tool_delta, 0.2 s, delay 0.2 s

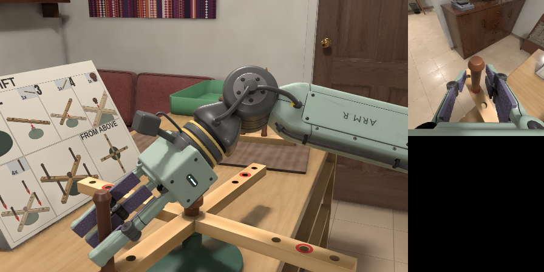R -121 258 418, -72 58 -38, -47 -2 88, 40. Base. Camera 400, 0 31 95, 100 0 0

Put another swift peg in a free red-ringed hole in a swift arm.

R499500479500500500504 B500500500
